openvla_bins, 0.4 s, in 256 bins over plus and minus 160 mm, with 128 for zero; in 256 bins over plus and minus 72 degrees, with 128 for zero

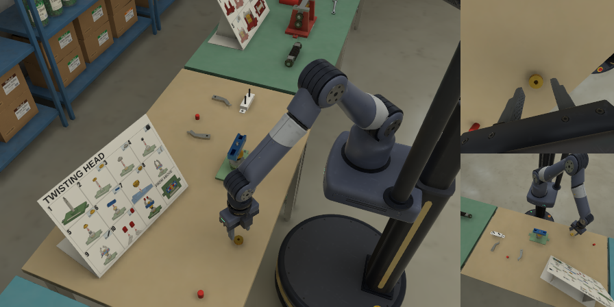R 27 236 1282, 1 68 73, 82 -43 39, 48. Base. Camera 1152, 0 -69 -73

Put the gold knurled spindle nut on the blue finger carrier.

128 136 130 128 127 127 111 128 128 128
